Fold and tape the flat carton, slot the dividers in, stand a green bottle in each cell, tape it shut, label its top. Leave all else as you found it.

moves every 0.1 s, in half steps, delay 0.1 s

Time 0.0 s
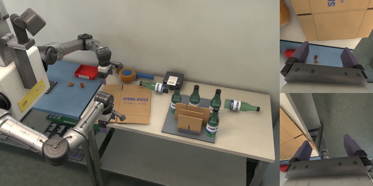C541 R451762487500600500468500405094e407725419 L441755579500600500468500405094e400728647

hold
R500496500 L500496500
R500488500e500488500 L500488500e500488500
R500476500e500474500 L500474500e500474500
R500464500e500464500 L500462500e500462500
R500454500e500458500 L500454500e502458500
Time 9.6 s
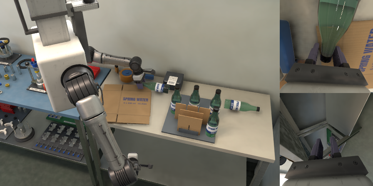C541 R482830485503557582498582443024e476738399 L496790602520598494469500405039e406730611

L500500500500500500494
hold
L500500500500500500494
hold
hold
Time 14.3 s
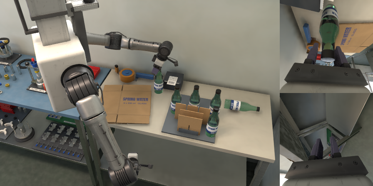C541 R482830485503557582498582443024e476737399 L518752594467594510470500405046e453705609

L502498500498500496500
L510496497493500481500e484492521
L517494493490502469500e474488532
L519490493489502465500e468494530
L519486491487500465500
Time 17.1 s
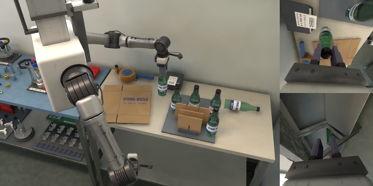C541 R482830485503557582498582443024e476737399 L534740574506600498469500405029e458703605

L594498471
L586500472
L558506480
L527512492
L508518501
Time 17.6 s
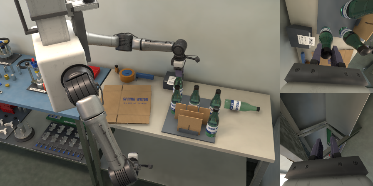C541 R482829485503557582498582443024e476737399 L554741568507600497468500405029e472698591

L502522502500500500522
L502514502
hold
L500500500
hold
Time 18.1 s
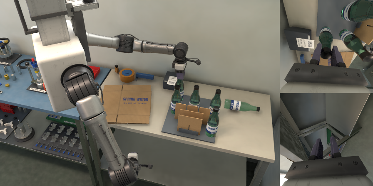C541 R482830485503557582498582443024e476737399 L555745568507600497468500405034e473699589

hold
hold
hold
R500496500 L500496500
R500486500e500486500 L500486500e500482504
R500470500e500470502 L500470500e500466502
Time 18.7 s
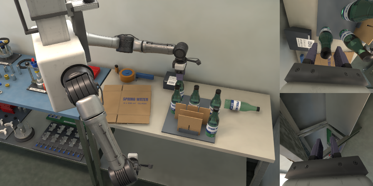C541 R482829485503557582498582443024e476737399 L555745568507600498469500405051e473699589

R500458500e500458500 L500456502e500456502
R500448500e500454494 L500450500e500454502
R500450500e500454494 L500450500e502454502
R500456500e500458496 L500454500e500458500
R500460500e500460498 L500460502e500460500
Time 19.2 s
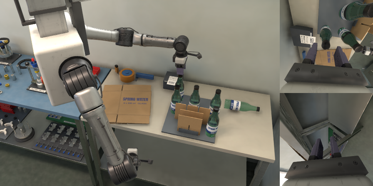C541 R482818485503557582498582443024e476726398 L555733568507600498468500405051e473688589

R500462500e500460500 L500464500e500462500
R500462498e500460500 L500462500e500460498
R500460500e500460502 L500460500e500460498
R500460500e500460502 L500460500e500458500
R500468500e500462506 L500468500e500462498
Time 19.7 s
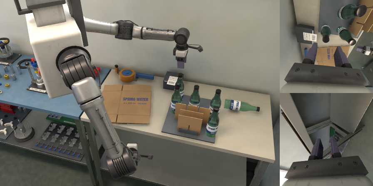C541 R482806485503557582498582443024e476715398 L555722568507600498469500405051e473677589

R500480500e499474510 L500480500e500472496
hold
hold
R500500500
hold
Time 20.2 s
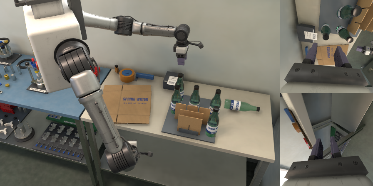C541 R482802485503557582498582443024e476710399 L555718568507600498468500405051e473671589

hold
L460528497498502494460
L420556494495502488460
L400572493493502485460
L404568491493502483460
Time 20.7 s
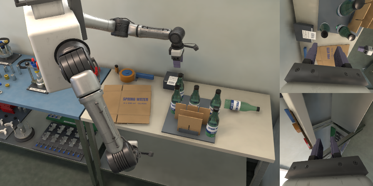C541 R483802485503557582498582443024e476710399 L547724567511599496468500405049e464678596

L408566491493502483460
L406568493493502485500
L408572491493502485500
L410574491495502486500
L412574491495502486500e410528523
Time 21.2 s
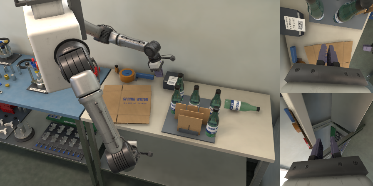C541 R482802485503557582498582443024e476710399 L521743565526596490466500406004e437694608

L412574493493502485500
L414574494493502485500
L414574492495502486500
L414576492495504486500
L414576494495502488500
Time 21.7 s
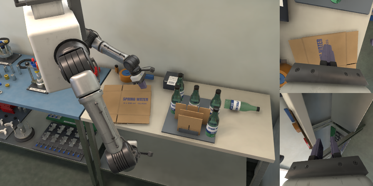C541 R482802485503557582498582443024e476710399 L495765562541590484464500407000e407702611

L412574493495502488500
L418570492495502486500
L450542496
L484512499
hold
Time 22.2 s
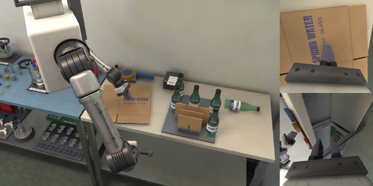C541 R482802485503557582498582443024e476710399 L476781560549585480462500408000e392705608

L502500500
hold
Le487510487
Le468522470
Le461528457
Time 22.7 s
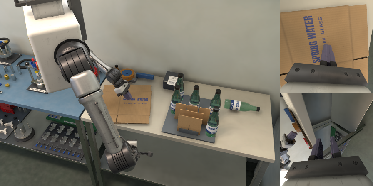C541 R482802485503557582498582443024e476710399 L476781560549585480462501407000e391706607

Le461528453
Le464528447
Le466528443
Le468528439
Le471528434
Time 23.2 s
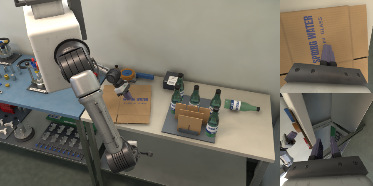C541 R482802485503557582498582443024e476710399 L476781560549585480462500408000e381713594

L502500500e473526428
Le480524424
L500500500e483522427
Le489514453
hold
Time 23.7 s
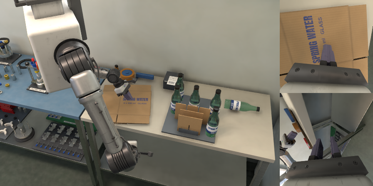C541 R482802485503557582498582443024e476710399 L476781560549585480462500407000e375721573

hold
hold
hold
L500514500
L500526500
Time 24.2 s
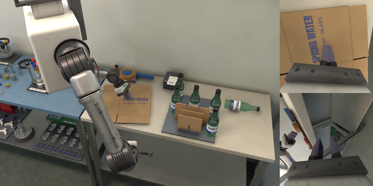C541 R482802485503557582498582443024e476710399 L476781560549585480462500407000e375721573

L500530500
L500528500
L500518500
hold
hold
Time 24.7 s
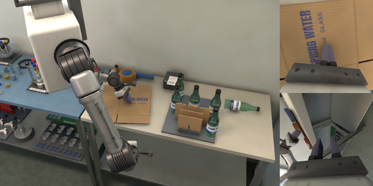C541 R482802485503557582498582443024e476710399 L476788560549585480462500407000e377721572

hold
L500502500
L500504500
L500506500
L500508500
L499508492
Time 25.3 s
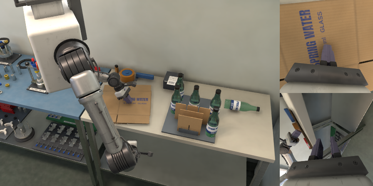C541 R482802485503557582498582443024e476710399 L476788560549585480462500407000e377721572

L496508474
L493508457
L492508449
L489508453
L489510453
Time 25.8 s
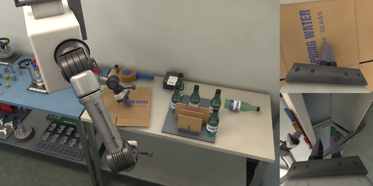C541 R482802485503557582498582443024e476710399 L476788553549585481462501407000e376722567

L489510453
L490510451
L490510451
L490510451
L491510461
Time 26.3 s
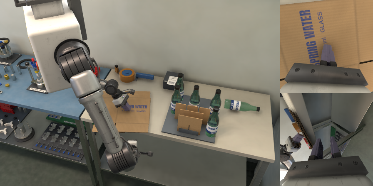C541 R482802486503557582498582443024e476710399 L474788542549585481462501407000e374723559

L492510477
L495510490
hold
hold
R503490518500502500500
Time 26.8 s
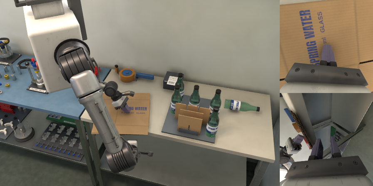C541 R482802486503557582498582443024e476710399 L474788539549585481462501407000e374723556

R507480537500506500500
R506480533
R501486514
R501488508506500500500
R501488510516500499500
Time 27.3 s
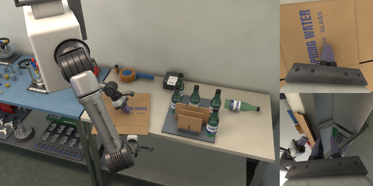C541 R483798492505557582496582444024e475711400 L474788538549585481462501407000e374723556

R501490510526500498500
R501490512534500499500
R501492514536500497500
R501492514538500497500
R499494516538500497500
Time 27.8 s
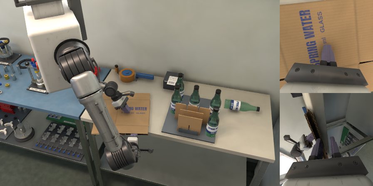C541 R484796494506532595498595468024e475713404 L474788538549585481462501407000e374723556

R501496516536500497500
R501498520534500499500
R500498524532500498500
R502498528520500497500
R502498530508500499477
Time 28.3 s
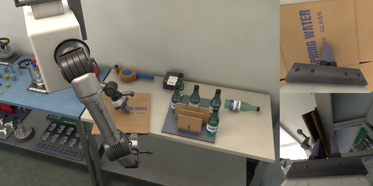C541 R484795499506501600500600499024e471720419 L474788538549585481462501407000e374723556

R502498526
R500498522
R501496516
R499494508
R500494504498500498500
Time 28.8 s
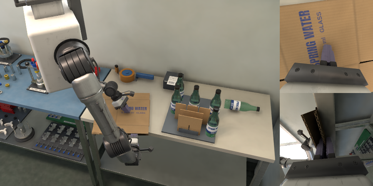C541 R484794503507499600501600501004e470721424 L474788538549585481462501407000e374723556

R498494504496500494500
R498494504
hold
R500496504
hold
